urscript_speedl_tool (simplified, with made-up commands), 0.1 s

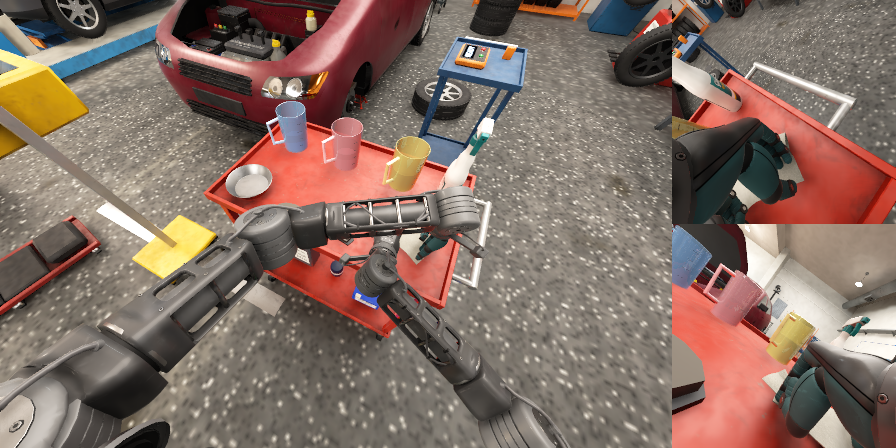R 151 583 346, 22 85 47, 35 -52 78, 0, tips 21 44 80, 18 45 123, 6 44 75, -10 40 67. L 236 556 261, -31 93 -20, -65 -36 -67, 24, tips 15 -28 124, 24 -66 126, 6 -67 125, -10 -41 66. Camera 1445, 0 84 54, 100 0 0

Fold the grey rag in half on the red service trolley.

right: speedl(in_tool([0.000, 0.000, 0.000, 0.00, 0.00, 0.00]), a=5)
right: rq_move(255)
right: set_thumb([0.000, 0.000, 0.000])
right: set_index([0.000, -0.011, -0.006])
right: set_middle([0.000, 0.000, 0.000])
right: set_ring([0.000, 0.000, 0.000])
left: speedl(in_tool([-0.005, 0.006, 0.027, -0.02, 0.01, 0.05]), a=5)
left: rq_move(192)
left: set_thumb([0.000, 0.000, 0.000])
left: set_index([0.000, 0.000, 0.000])
left: set_middle([0.000, 0.000, 0.000])
left: set_ring([0.000, 0.000, 0.000])
